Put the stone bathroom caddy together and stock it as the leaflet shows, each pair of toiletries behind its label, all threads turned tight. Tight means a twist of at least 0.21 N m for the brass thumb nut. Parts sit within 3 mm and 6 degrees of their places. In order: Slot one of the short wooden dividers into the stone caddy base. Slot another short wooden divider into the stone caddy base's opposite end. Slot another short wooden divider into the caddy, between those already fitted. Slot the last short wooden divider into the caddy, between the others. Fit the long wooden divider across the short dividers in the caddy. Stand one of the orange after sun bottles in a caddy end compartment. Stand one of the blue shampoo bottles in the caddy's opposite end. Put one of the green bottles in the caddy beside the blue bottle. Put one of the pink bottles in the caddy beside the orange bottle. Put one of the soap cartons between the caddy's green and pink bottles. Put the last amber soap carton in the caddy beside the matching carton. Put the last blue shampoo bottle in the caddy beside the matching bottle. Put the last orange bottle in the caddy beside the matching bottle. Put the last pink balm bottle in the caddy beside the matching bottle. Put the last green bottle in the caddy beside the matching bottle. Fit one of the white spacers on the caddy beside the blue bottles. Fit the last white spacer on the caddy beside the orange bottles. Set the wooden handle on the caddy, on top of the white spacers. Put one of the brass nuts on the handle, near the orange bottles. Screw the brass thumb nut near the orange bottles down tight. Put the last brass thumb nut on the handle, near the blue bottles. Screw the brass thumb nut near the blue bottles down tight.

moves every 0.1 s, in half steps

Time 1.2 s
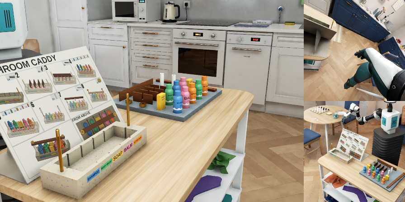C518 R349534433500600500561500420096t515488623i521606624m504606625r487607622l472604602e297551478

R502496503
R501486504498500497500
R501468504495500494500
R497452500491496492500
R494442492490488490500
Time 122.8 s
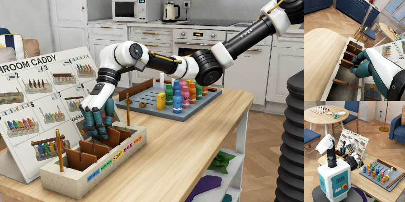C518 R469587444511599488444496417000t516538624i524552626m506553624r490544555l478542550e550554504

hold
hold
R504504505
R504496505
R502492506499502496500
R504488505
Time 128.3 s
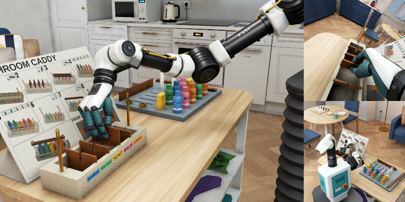C518 R469587443519597482447494415000t514539624i523553626m507554625r490544555l478542550e549552505

R507498499
R506506498
R506514498
R506516498
R506514498t505521491i498489496
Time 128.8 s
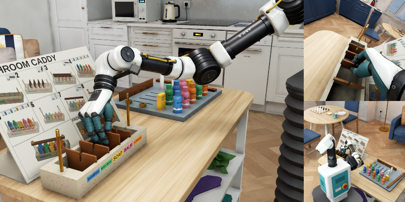C518 R469592444519597482447495415000t514539624i523553626m507554625r490544555l478542550e549553504

R508508497t504516494i499491497m499493496
Rt501506498i499497499m499497499
Rt499499500i499501500m500501500
Rt499497500i500504500m500503500
Rt500495500i500507501m501505500
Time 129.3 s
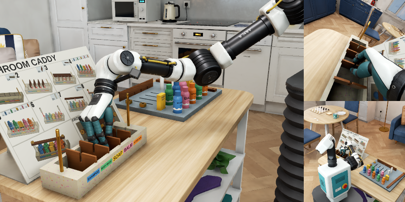C518 R469594444519597482447495415004t514536624i524555626m507557625r490544555l478542550e550554503

Rt501494500i500510500m500506500r500498504l501498502
Rt501496500i500505499l501498505
Rt501499500m499502500r500498507l500499504
Rr500499503l500499506
Rr500500502
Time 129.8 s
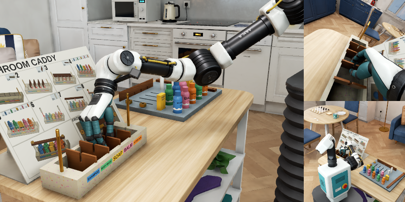C518 R469594444519597482447495415014t515532624i524562625m506562625r490541562l478539557e550554503

Rr500500502l501499504
hold
Rr500500503
R506486495r500500503
R506480495r500500503
R508472497r500499503
R507458499r500499503
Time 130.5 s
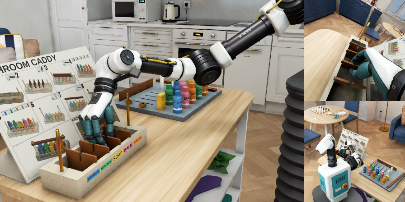C518 R469593443519597482447495415014t515533624i524562625m506562625r490541566l479539559e549553504

R509446505500500503500r500499500
R512436516501508502500r500500499
R518424529504516505500
R525414539505522506500
R528412542505526506500
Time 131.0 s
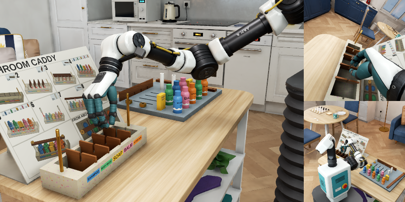C518 R472577448515597483440495420014t515533624i524562625m506562625r490540566l479539559e549550515

R526420543504528505500
R522428538505526504500
R520440532504520502500
R518452526504514502500
R515468519
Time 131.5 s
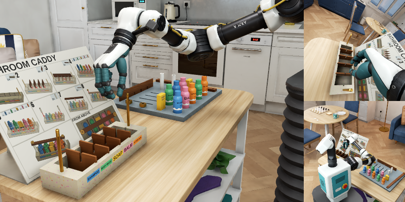C518 R476561456509598484426496433014t515533624i524562625m506562625r490540566l479539559e549538533

R510484513
hold
hold
hold
hold
B501500497
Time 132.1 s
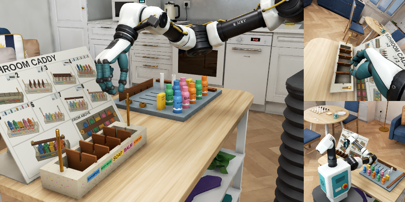C518 R476559457509598484426496433014t515533624i524562625m506562625r490540566l479539559e549536535

B502501488
B505503474
B508505460
B510506448
B512506438
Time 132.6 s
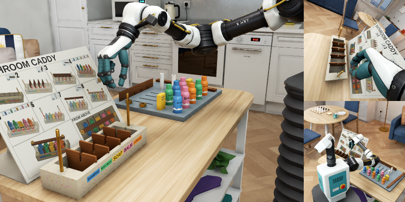C518 R475559476507598483418496443014t515533624i524562625m506562625r490540566l479539559e555536542

B514507430
B515508424
B515508420
B515508421
R508498504 B515508423
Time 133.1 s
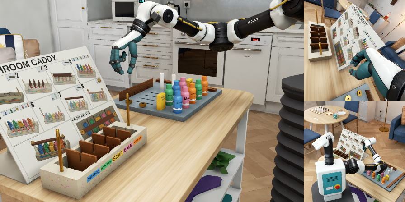C518 R480559517502598482405496468014t515533624i524562625m506562625r490540566l479539559e575536558

B514507428
B513506437
B511506447
B508505459
B505503473
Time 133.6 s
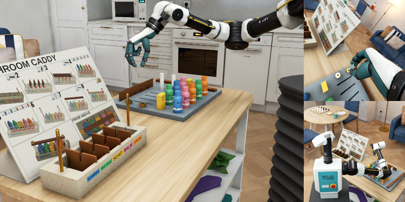C518 R489559543499598482401496487014t515533624i524562625m506562625r490540566l479539559e593536567

R510496503501502502500 B502501487
hold
hold
hold
hold
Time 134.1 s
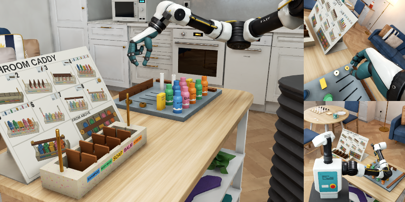C518 R491559546498598482401496488014t515533624i524562625m506562625r490540566l479539559e595536568

R505504514503506500500
R505512526503512500500
R505522542504518499500
R503528553507524499500
R501532560510532500500
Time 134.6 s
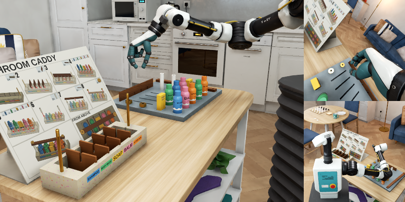C518 R490563553497599485400497499014t515533624i524562625m506562625r490540566l479539559e596536569

R499536561510538500500t500499500i500501500m500501500
R499536561510540497500
R501536560510540497500
R499536561512540496500
R499536564511540494500
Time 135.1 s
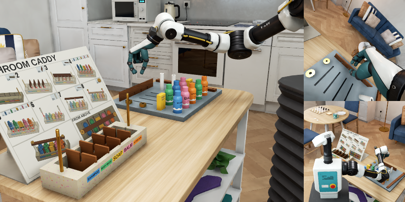C518 R487574570497600495406499535016t515532624i524563625m506562625r490540566l479539559e594545563

R498536560508536494500
R499536557508532497500
R502536544506522498500
R503536530504514499500
R505526514
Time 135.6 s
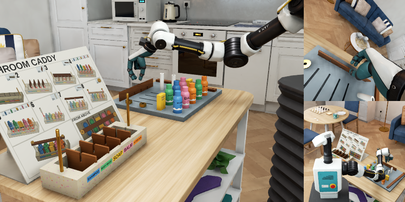C518 R485584582500600499415500553016t515532624i524563625m506563625r490540566l479539559e589551555

R506516505
hold
R508502501
hold
hold
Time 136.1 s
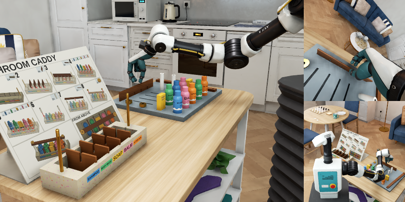C518 R485585582500600500415500553016t515532624i524563625m506563625r490540566l479539559e589552554

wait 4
R508496501
hold
hold
R508496501
hold
R508498501
R507512499
R507526499
R507538499
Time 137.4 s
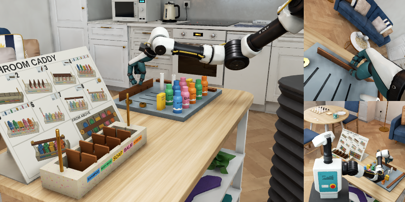C518 R485589582500600500415500553016t515532624i524563625m506563625r490540566l479539559e589553554

R508540501
R507532499
R508518501502500499500
R507506499
hold
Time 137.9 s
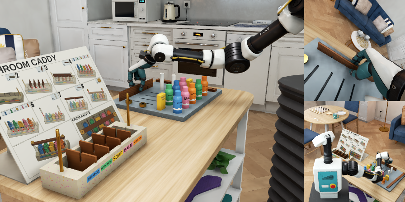C518 R485595582501600500415500553016t515532624i524563625m506563625r490540566l479539559e589556551

hold
R508498501
Rt500504500i500495500m500495500
hold
Rt500504500i500495500m500495500
Rt500504500i500494500m500495500
